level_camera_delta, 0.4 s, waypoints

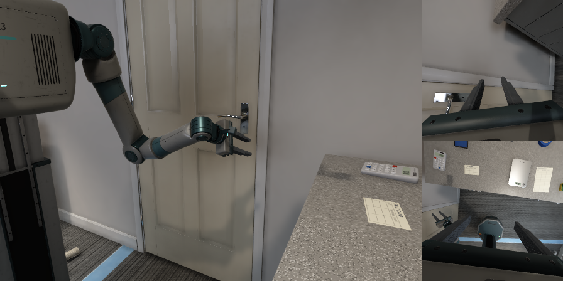R 51 -203 475, 0 100 0, -48 0 -88, 128. L 144 295 1033, 69 43 59, -1 82 -58, 49. Camera 465, 0 25 97, 100 1 0

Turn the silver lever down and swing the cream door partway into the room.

R500500500 L406431604551474490508
